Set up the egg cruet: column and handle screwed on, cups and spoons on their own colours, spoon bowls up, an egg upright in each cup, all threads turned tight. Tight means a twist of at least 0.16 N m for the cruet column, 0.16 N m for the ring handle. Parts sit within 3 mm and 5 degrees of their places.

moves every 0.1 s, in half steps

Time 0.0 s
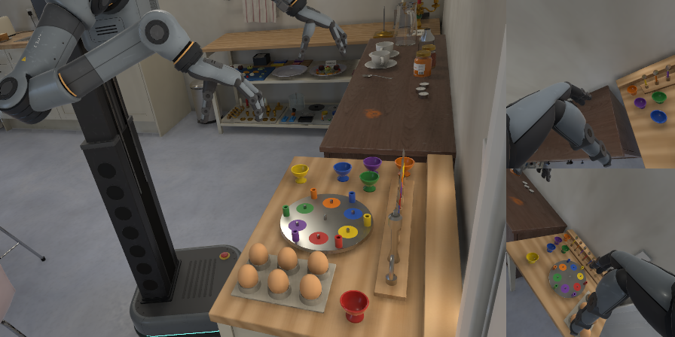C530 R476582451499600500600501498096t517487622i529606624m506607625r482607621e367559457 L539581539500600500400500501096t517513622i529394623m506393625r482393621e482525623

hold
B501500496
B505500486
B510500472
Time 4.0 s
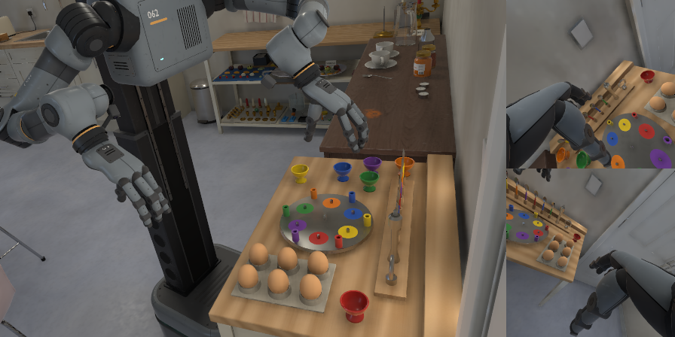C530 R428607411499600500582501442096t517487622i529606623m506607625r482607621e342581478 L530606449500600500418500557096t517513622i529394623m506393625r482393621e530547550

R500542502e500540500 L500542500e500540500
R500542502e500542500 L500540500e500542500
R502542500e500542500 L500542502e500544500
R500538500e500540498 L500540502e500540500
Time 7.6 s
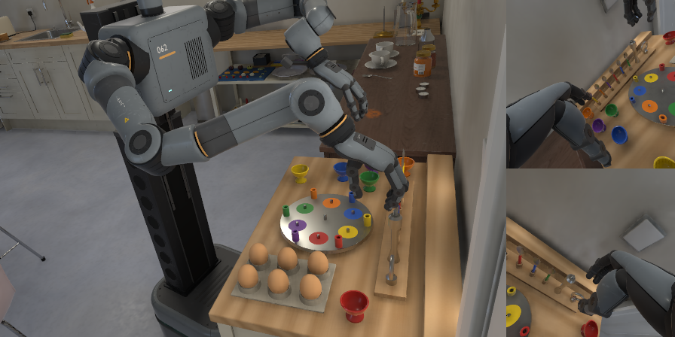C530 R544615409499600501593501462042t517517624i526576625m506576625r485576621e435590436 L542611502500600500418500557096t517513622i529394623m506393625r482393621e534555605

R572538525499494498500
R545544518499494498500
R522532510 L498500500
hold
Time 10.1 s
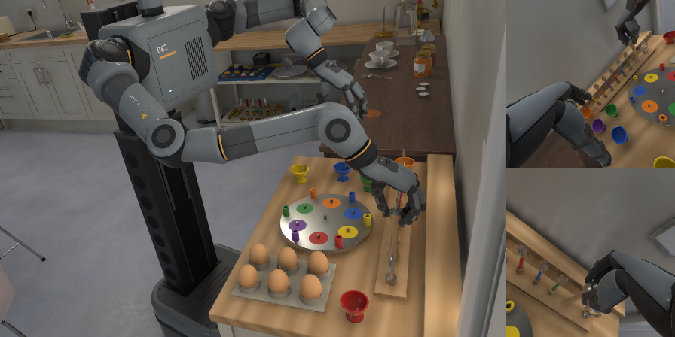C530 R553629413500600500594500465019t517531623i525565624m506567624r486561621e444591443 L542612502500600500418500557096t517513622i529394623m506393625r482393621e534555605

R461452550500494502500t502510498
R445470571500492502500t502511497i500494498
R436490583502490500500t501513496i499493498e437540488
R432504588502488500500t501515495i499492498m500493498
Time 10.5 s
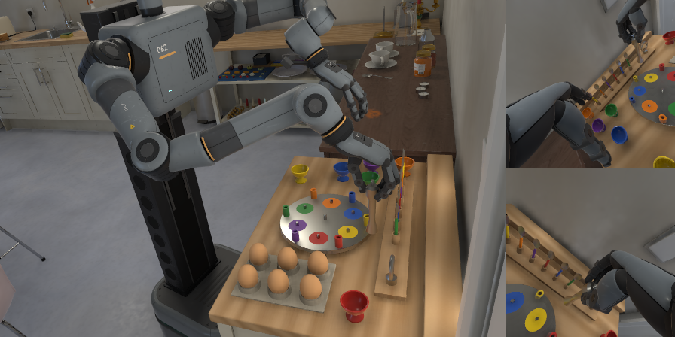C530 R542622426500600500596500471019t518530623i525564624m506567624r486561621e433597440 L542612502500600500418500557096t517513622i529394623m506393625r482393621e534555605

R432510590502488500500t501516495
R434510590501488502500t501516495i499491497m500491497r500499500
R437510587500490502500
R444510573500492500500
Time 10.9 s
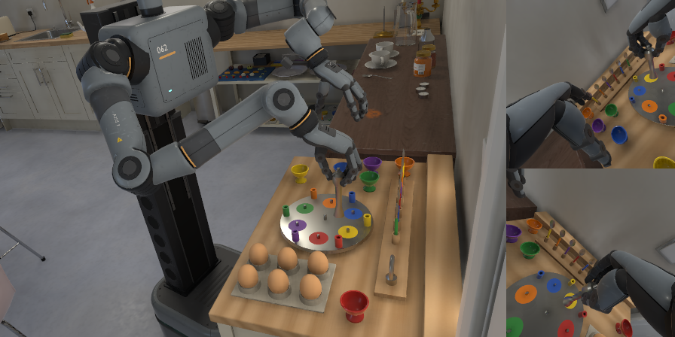C530 R528624445500600499598500479018t517531623i525564624m506567625r486561621e420606441 L542612502500600500418500557096t517513622i529394623m506393625r482393621e534555605

R455508557502492500500
R475504533
hold
hold
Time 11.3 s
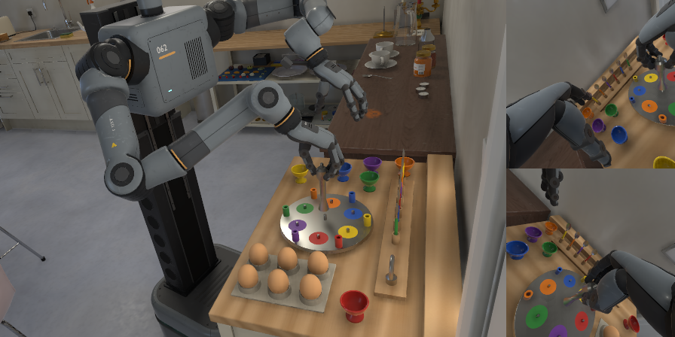C530 R522625453500600500598500482018t517531623i525564624m506567625r486560621e415609443 L542611502500600500418500557096t517513622i529394623m506393625r482393621e534555605

hold
R499506498496500499500
R497514497495500497500
R499518498
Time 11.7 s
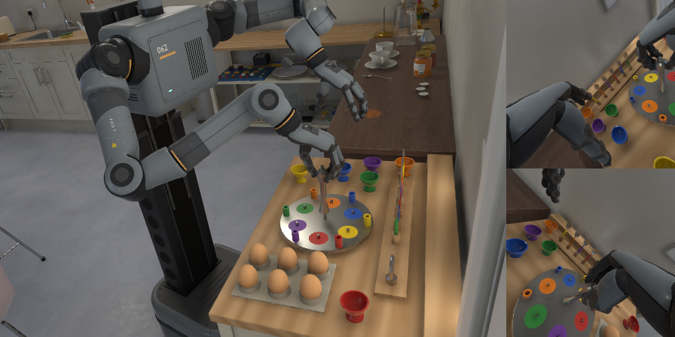C530 R522627452501600498598499482018t517531623i525564624m506567625r486560621e414609443 L542612502500600500418500557096t517513622i529394623m506393625r482393621e534555605

R500518498498500500500
R500518500
R500516502
R500514502
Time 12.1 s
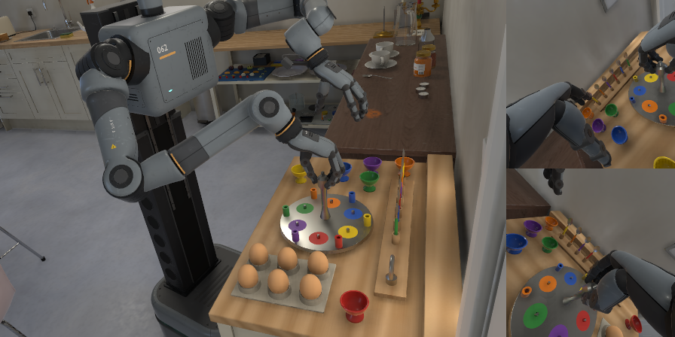C530 R522630452501600497598498482018t517531623i525564624m506567625r486560621e413610444 L542612502500600500418500557096t517513622i529394623m506393625r482393621e534555605

R500512500
hold
R500504498
hold
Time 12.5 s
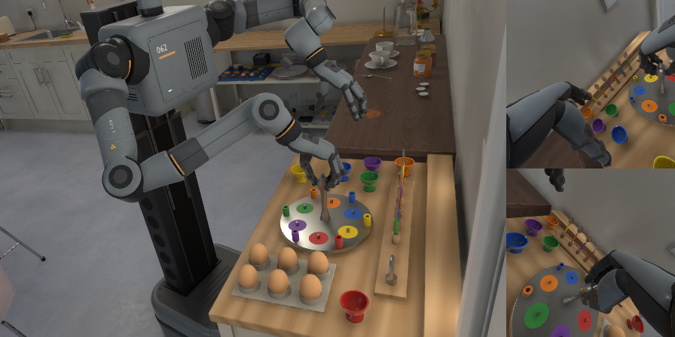C530 R522632452501600497598498482018t517530623i525563624m506566625r486560621e413610444 L542611502500600500418500557096t517513622i529394623m506393625r482393621e534555605

hold
R500504498500516500500
R502502499500530500500
R502502499500538500500
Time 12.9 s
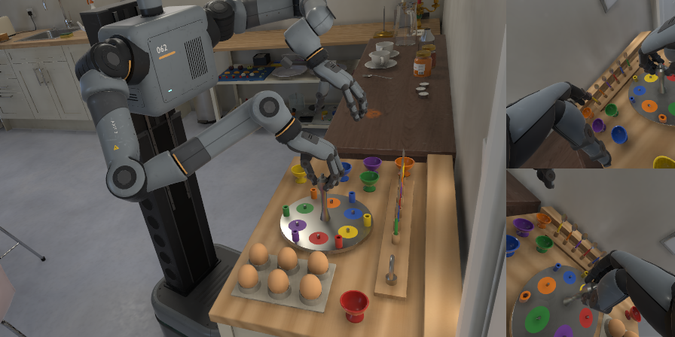C530 R522632452501600497595498468018t517530623i525563624m506566625r486560621e414612446 L542611502500600500418500557096t517513622i529394623m506393625r482393621e534555605

R502504499500536500500t502513497i500494499m500494498
R501502496498522500500t501504499i500498499m500498499
R501500496t500499500i500501500m500501500r500501500
R500500498500502500500t500499500i500502500r500502500
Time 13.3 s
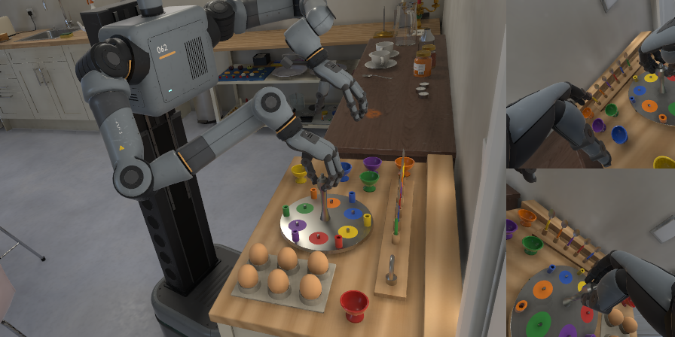C530 R523632452501600496590498456021t517528623i525564624m506567625r486561621e416613448 L542612502500600500418500557096t517513622i529394623m506393625r482393621e534555605

R500500498t500499500i500502500m500502500r500503500
Rt500499500i500503500m500503500r500503500
Rt500494500i501506500m500506500r499507500
Rt500492500i501507501r499510500
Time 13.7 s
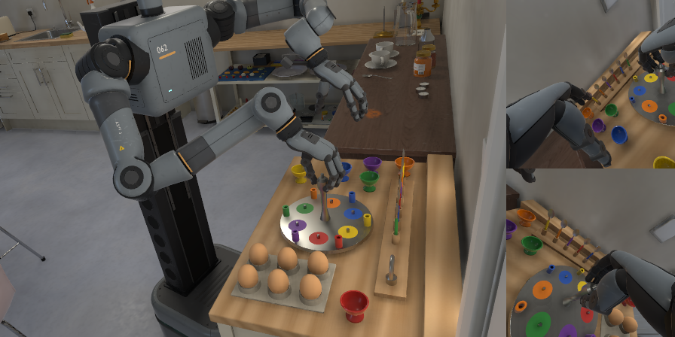C530 R523632452501600497590498456029t517525623i526569624m506571625r486566621e416613448 L542612502500600500418500557096t517513622i529394623m506393625r482393621e534555605

Rt500492500r499510500
Rt500496500
R500496500t500499500i500501500
R500478500
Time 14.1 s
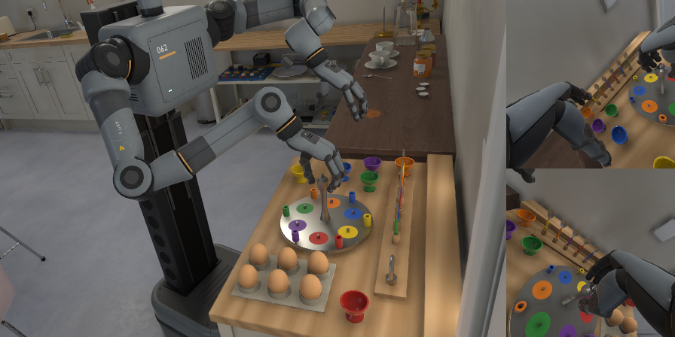C530 R523631452500600497590498456038t517519623i526573625m506574625r485574621e417613448 L542612502500600500418500557096t517513622i529394623m506393625r482393621e534555605

R499460496t500502500r500498500
R495460470t500507500i500497500m500498500
R493472438502498500500t500502500i500498500
R497488415502496500500t500506499i500497499m500498499e486476467
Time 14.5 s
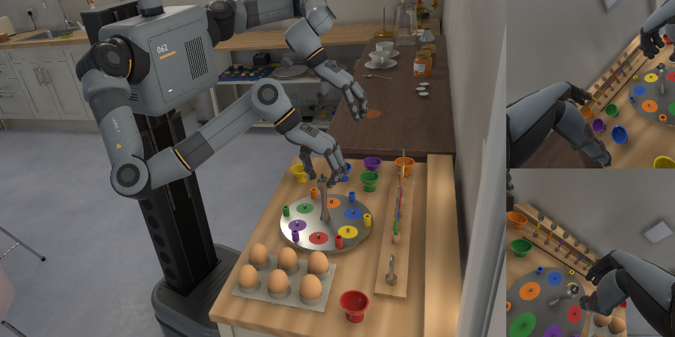C530 R522624443501600497590498457032t517523623i526571624m506572625r485572621e417611445 L542612502500600500418500557096t517513622i529394623m506393625r482393621e534555605

R504500404502494500500t500498500i500501500m500499500
R514508404i500501500
R524512407500496500500i500501501
R533516409500496500500
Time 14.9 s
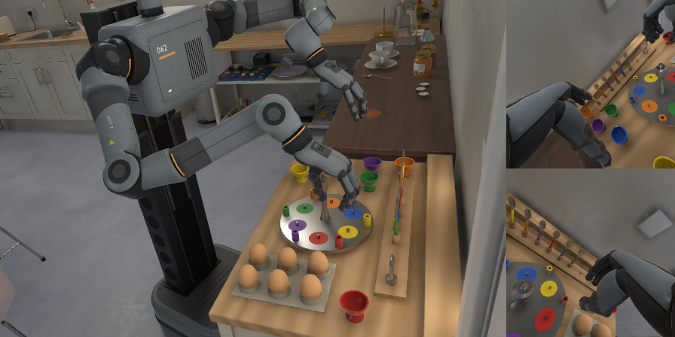C530 R526626423500600498592499460033t517522623i526572625m506571625r485572621e417605440 L542611502500600500418500557096t517513622i529394623m506393625r482393621e534555605

R541518413500496500500
R549520420500496500500
R557522424500496500500
R560528433500496500500
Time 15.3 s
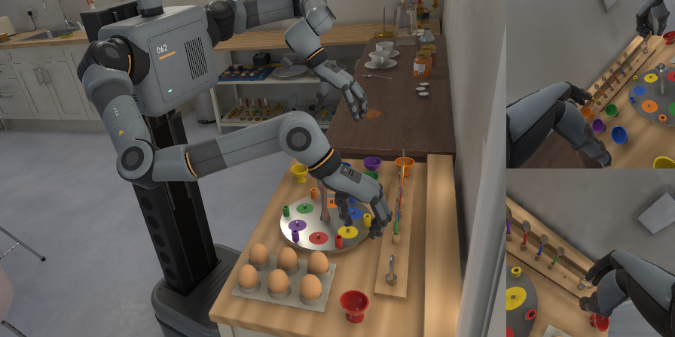C530 R537631405499600500593501463033t517522623i526571625m506571625r485572621e427598438 L542612502500600500418500557096t517513622i529394623m506393625r482393621e534555605

R562530442
R554534458500498500500
R539534475
R519522490498498500500
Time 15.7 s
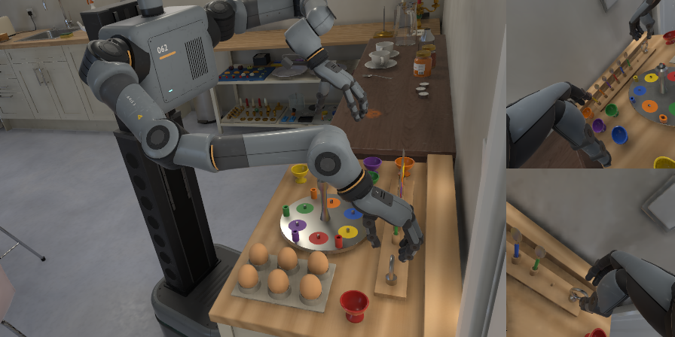C530 R546638397499600501593501464033t517522623i526571625m506571625r485572621e442590441 L542612502500600500418500557096t517513622i529394623m506393625r482393621e534555605

R507508498
hold
R500500502
R500502502
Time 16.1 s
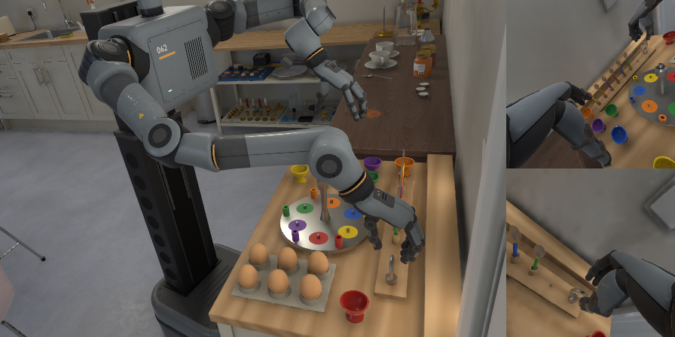C530 R547639397499600500594501465033t517522623i526571625m506571625r485572621e443590442 L542611502500600500418500557096t517513622i529394623m506393625r482393621e534555605

R500518500
R502536500500500498500
R500552502
R500560500
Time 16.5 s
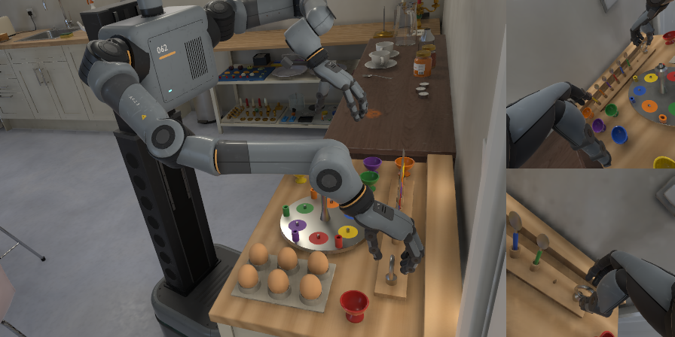C530 R547645398500600500594500465033t517522623i526571625m506571625r485572621e444591444 L542612502500600500418500557096t517513622i529394623m506393625r482393621e534555605

R500558500
R500548500498500500500
R500536500
R500522500t500502500i500496500m500497500r500497500
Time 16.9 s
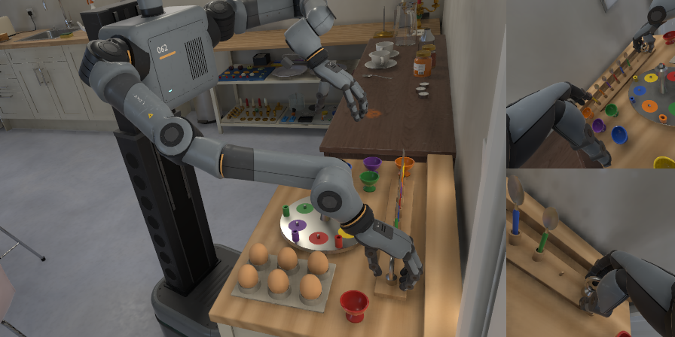C530 R547656398500600500594500465033t517522623i526571625m506571625r485572621e447592447 L542612502500600500418500557096t517513622i529394623m506393625r482393621e534555605

R500510500t500508500i499494500m500492500r501491500
Rt500511500m500490500r501489500
Ri499494500m500495500r501494500
Rt500503500i499494500m500496500r500496500
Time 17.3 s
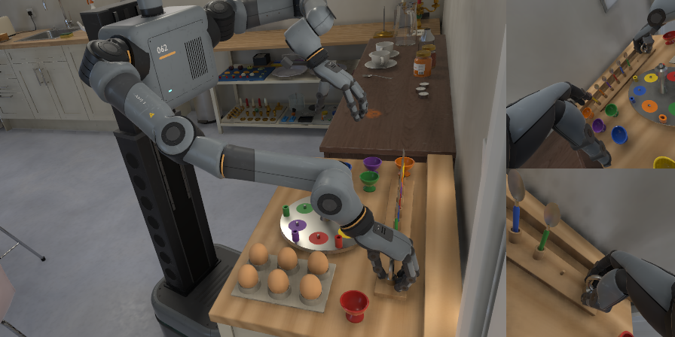C530 R547658398500600500594500465017t517531624i525564625m506564625r486562621e448592448 L542612502500600500418500557096t517513622i529394623m506393625r482393621e534555605

Ri500498499m500498499r500496500
Rt501508497i500496498m500496498
R500500500t501516495i499493497m500494498
Rt502518494i499492497m500494498
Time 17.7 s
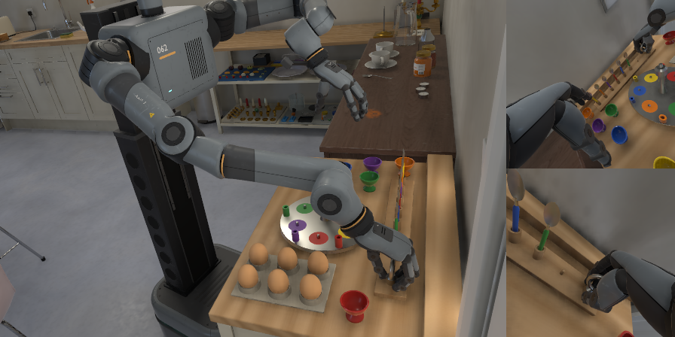C530 R547658398500600500594500465013t517533623i525561624m506563625r486559621e448592448 L542612502500600500418500557096t517513622i529394623m506393625r482393621e534555605

Rt501516495i499491498m500492498r500498500
Rt501509498i500495499m500493498
Rm500493497
Rt501509497
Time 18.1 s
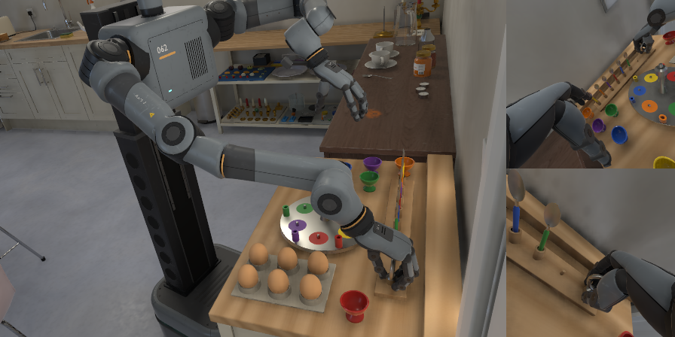C530 R547658398500600500594500465013t517532623i525560624m506563625r487557621e448592448 L542612502500600500418500557096t517513622i529394623m506393625r482393621e534555605

R500496500
R500474500
R498450501
R493426513500496500500
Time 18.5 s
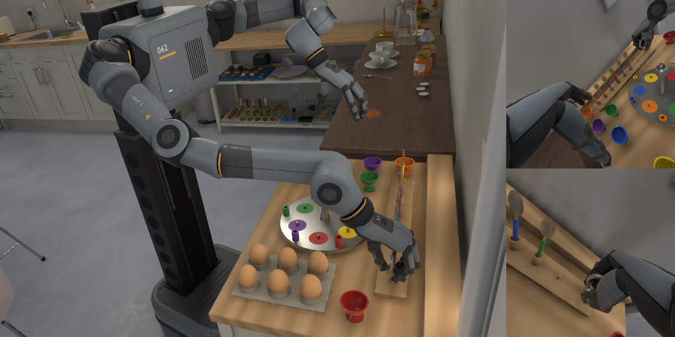C530 R547651398500600500594500465013t517532623i525560624m506562625r487557621e445592446 L542612502500600500418500557096t517513622i529394623m506393625r482393621e534555605

R487414526500492500500t501511497i500495498
R479416548500488500500t501513496i500494498e448512470
R470428569502486500500t501515495i499493497m500493497e442518475
R462442583502484500500t501516495e445524482
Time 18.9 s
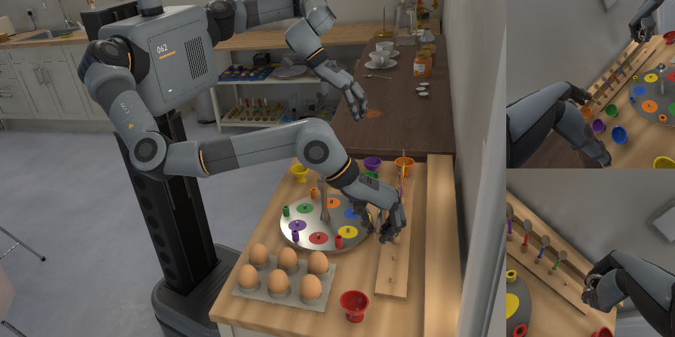C530 R542633409501600499596499473012t517533623i525560624m506563625r487557621e434595440 L542612502500600500418500557096t517513622i529394623m506393625r482393621e534555605

R461448587502484500500i499492498m500492497r500499500
R461452589501484502500m500491497
R460454591501484502500
R458458592502484500500
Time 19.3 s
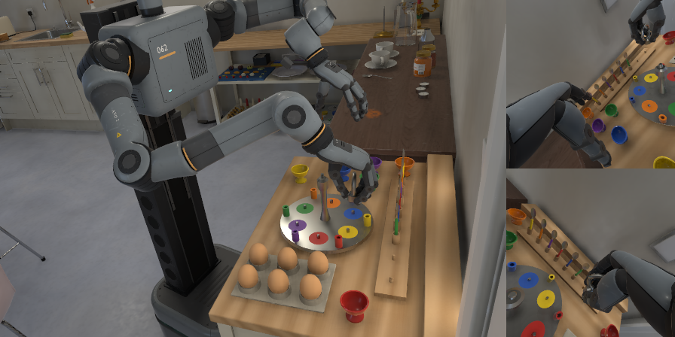C530 R533623428501600499599499485012t517533623i525560624m506563625r487556621e425600438 L542612502500600500418500557096t517513622i529394623m506393625r482393621e534555605

R457462594502484500500
R457468594501484502500
R460476593501486502500t501513496i500494498
R468492578502488500500m500492496
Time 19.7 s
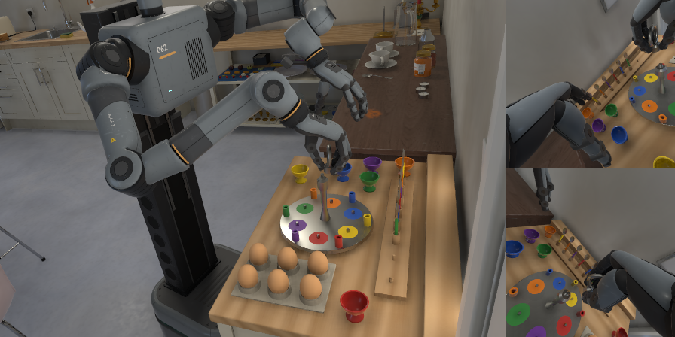C530 R525617447501600499600499495012t517533623i525560624m506563625r487556621e419604439 L542612502500600500418500557096t517513622i529394623m506393625r482393621e534555605

R475508558502490500500t501512497m500492497
R486510531
Ri500495498
hold
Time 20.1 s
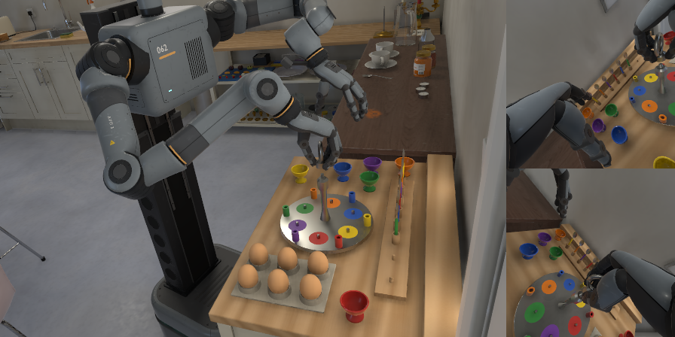C530 R522618453501600500600499498012t517532623i525559624m506562625r487556621e417606440 L542612502500600500418500557096t517513622i529394623m506393625r482393621e534555605

Rt501511497i500496499m500493497
R500502500500498500500t501509497i500497499
R500508500
R500516498
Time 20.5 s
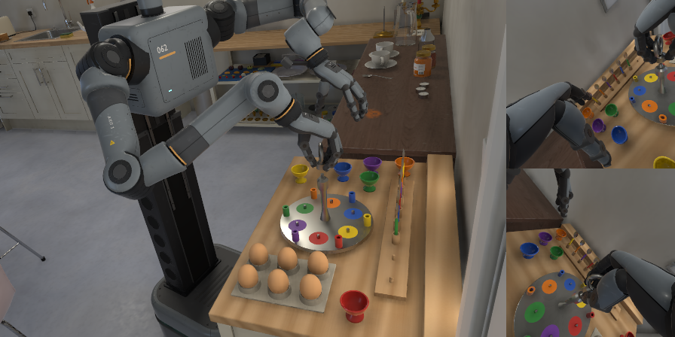C530 R522619452500600500600500499013t517532623i525560624m506562625r487556621e416606440 L542612502500600500418500557096t517513622i529394623m506393625r482393621e534555605

R500518498
R500518500t501513496i500494498
R500514500t502515496i500493498m500492497
R500512500t502515495
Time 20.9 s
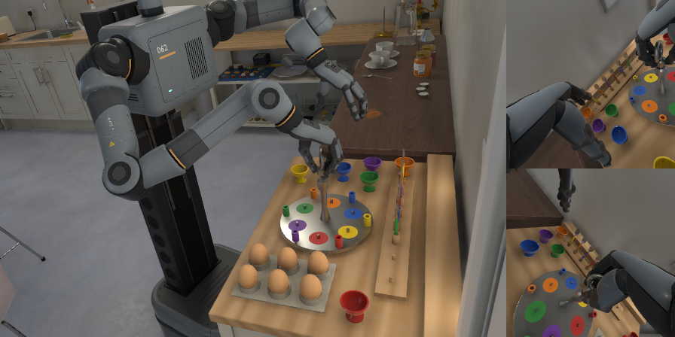C530 R522623452500600500600500499012t517533623i525560624m506562625r487556621e415607441 L542612502500600500418500557096t517513622i529394623m506393625r482393621e534555605

R500510500
R500508500t501514496
R500504500t501512496
hold
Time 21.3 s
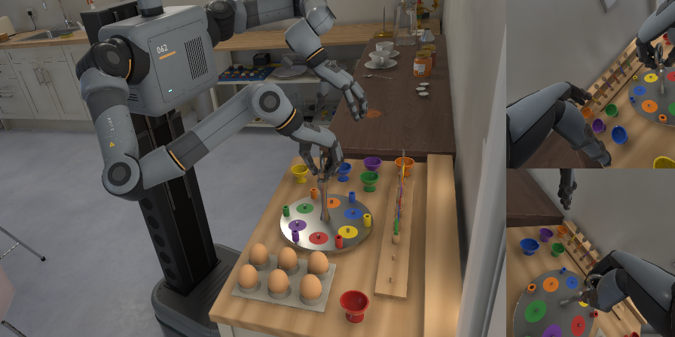C530 R522624452500600500600500499012t517533623i525560624m506563625r487556621e415608441 L542612502500600500418500557096t517513622i529394623m506393625r482393621e534555605

Rt501511497i500495498
Rt501510497i500496498
R500502500
R500506500t501511497m500493497
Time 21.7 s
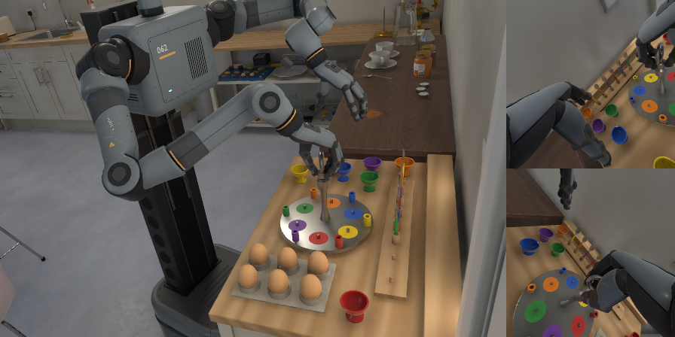C530 R522625452500600500600500499013t517532623i525559624m506562625r487556621e415608441 L542612502500600500418500557096t517513622i529394623m506393625r482393621e534555605

R500510500t501514496i500495499m500493497
R498510500t501516495i500494499m500492497
R498510500500502502500t501517495i500494498
R500508500501516502500
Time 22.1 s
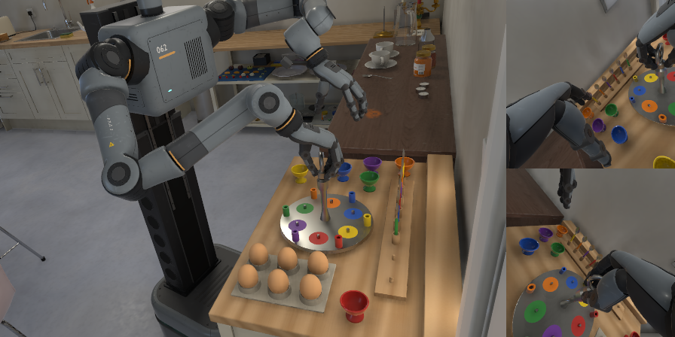C530 R522625452501600499600499497011t517533623i525559624m506562625r487556621e415608442 L542611502500600500418500557096t517513622i529394623m506393625r482393621e534555605

R502508500501530502500t501514495
R502508500500536500500t502514496i500496499m500492497
R500508500500536500500t501510497i500497499m500494498
R500506500500524500500t501504499i500499500m500498499
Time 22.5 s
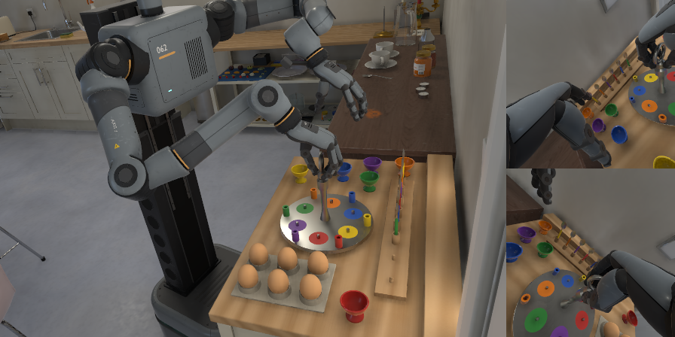C530 R523625452501600499596499473012t516532623i525559624m506562625r487556621e416610445 L542611502500600500418500557096t517513622i529394623m506393625r482393621e534555605

Rt500499500i500500499m500501500r500501500
R500504500t500499500i500501500m500501500r500502500
R500500498t500498500i500502500m500502500r500503500
R503494497t500498500i500503501m500502500r500503500
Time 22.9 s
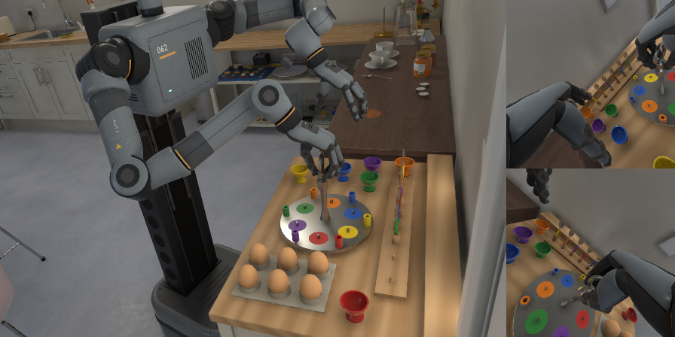C530 R523625452500600499596499471016t517530623i525560623m506564625r486558621e417611445 L542612502500600500418500557096t517513622i529394623m506393625r482393621e534555605

R505488497t500494500i501507501m500506500r499507500
R509484498t500488500i501513501m500510500r499515500
R511480497t500481500i502518501m500515500r498519500
R511480497t500479500i502520501m500517500r498521500
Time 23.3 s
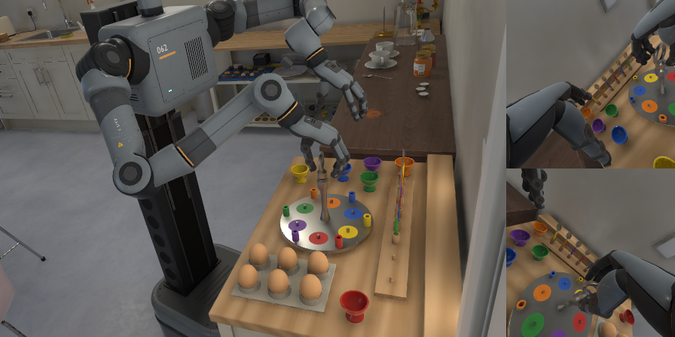C530 R525622452501600499596499471044t517515624i526575625m506577625r485575621e419609445 L542611502500600500418500557096t517513622i529394623m506393625r482393621e534555605

R511482497t500487500i501514500r499515500
R511486497t500495500
R511490497
R511494497
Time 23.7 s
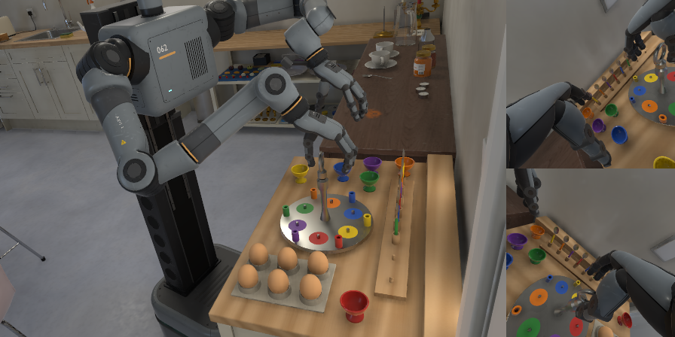C530 R527619451501600499596499471063t516507624i527586625m506586625r484586621e422608444 L542612502500600500418500557096t517513622i529394623m506393625r482393621e534555605

R511500499
R512502509501500502500
R516500518
R528500521500498500500
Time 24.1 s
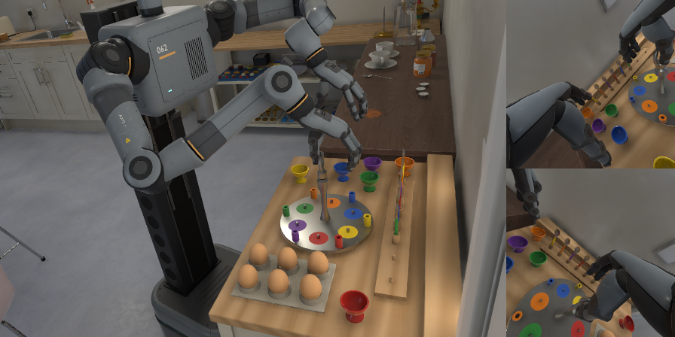C530 R530619453499600500596501471063t516507624i527586625m506586625r484586621e426607445 L542612502500600500418500557096t517513622i529394623m506393625r482393621e534555605

R539500516500496500500
R544498499500496500500
R540500481500494500500t501502500
R529502466500494500500
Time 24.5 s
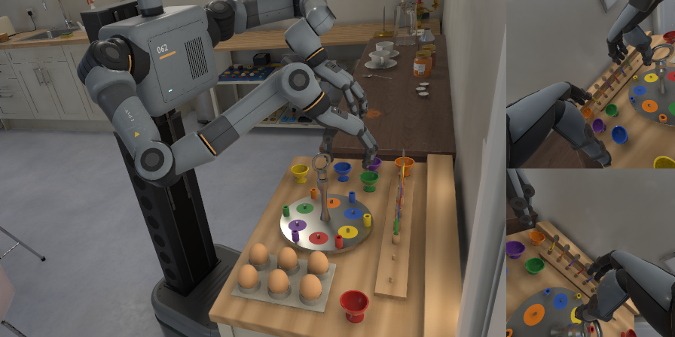C530 R539619452499600500597501475064t518506624i527586625m506586625r484586621e432604446 L542612502500600500418500557096t517513622i529394623m506393625r482393621e534555605

R515500458500494498500t500503500
R495500455499494498500t499502500
R477500459498494500500
R464500472500494500500t498500500
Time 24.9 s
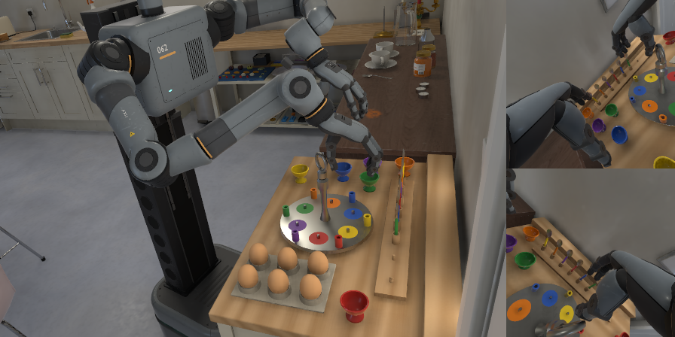C530 R538619444499600499598500479061t518509624i527586625m506586625r484586621e431602443 L542612502500600500418500557096t517513622i529394623m506393625r482393621e534555605

R456500487502494500500
R453502507500494500500
R457502522500494500500t499498500e463512493
R470500538500494500500t500497500
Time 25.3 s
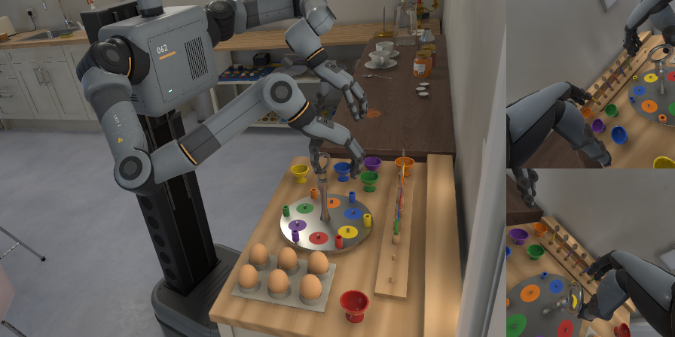C530 R528620445500600500599500484061t515509624i527586625m506586625r484586621e423605441 L542612502500600500418500557096t517513622i529394623m506393625r482393621e534555605

R484500547500494500500
R504500549500494500500t501497500
R521500547500494500500
R536500536500494500500t502499500
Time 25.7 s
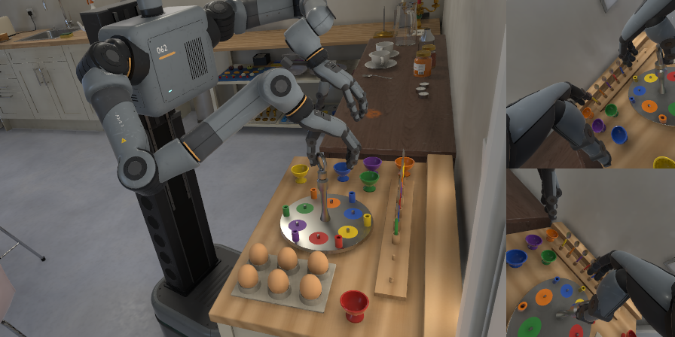C530 R530620455500600500599500488065t515505623i527586625m506586625r484586621e424606443 L542611502500600500418500557096t517513622i529394623m506393625r482393621e534555605

R544500522500494500500
R545500501500494500500t502502500
R542500482500496500500t501503500
R531500467500496500500t501504500
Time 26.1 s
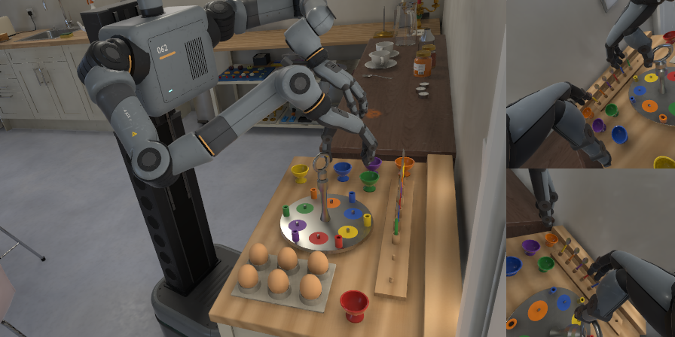C530 R539620455499600500600501492065t518505623i527586625m506586625r484586621e432603444 L542612502500600500418500557096t517513622i529394623m506393625r482393621e534555605

R517500457500494500500t500503500
R497500454500494500500t499502500
R482500456500494498500
R467502469500494498500t498500500
